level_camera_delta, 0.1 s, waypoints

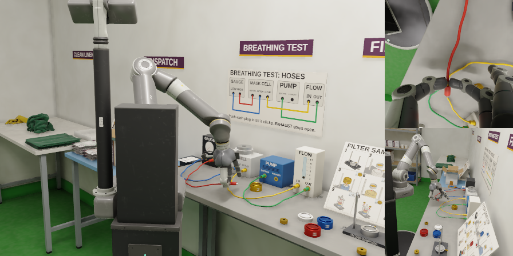R 168 553 1539, 17 98 13, 29 -17 94, 2, tips 0 -15 158, 30 97 175, 0 10 160, -30 96 175. Base. Camera 616, 0 19 98, 100 -1 0

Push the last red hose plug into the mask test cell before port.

R494482535505486491498t500505497i500498501m500492496r500500500 B500500499
